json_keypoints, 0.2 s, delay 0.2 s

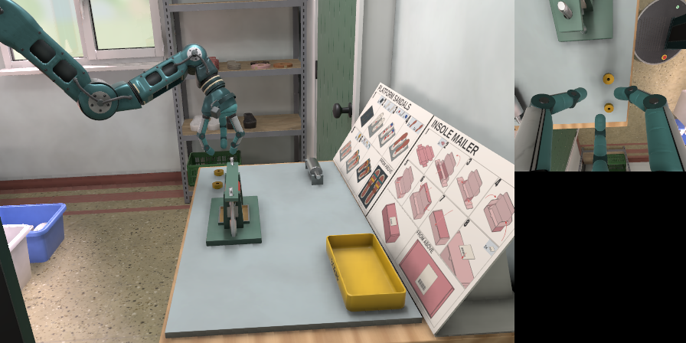R 548 171 1030, 0 0 -100, -85 52 0, 49, tips 0 -32 152, 29 16 152, -29 16 152. Base. Camera 650 -986 1413, -1 93 -37, 100 -1 -4
{"arm": {"points": [547.7, 170.1, 1150.1, 577.4, 152.6, 1030.1, 518.7, 188.5, 1030.1], "thumb": [0.0, -32.2, 152.1], "index": [28.5, 16.5, 152.5], "middle": [-28.5, 16.5, 152.4]}, "base": [0.0, 0.0, 0.000]}

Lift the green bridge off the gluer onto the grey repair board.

{"arm": {"points": [572.3, 79.2, 1186.5, 597.8, 55.1, 1066.6, 547.4, 102.9, 1066.4], "thumb": [0.0, -32.8, 152.1], "index": [29.7, 16.4, 152.4], "middle": [-29.2, 17.1, 152.3]}, "base": [-0.1, 0.0, 0.000]}
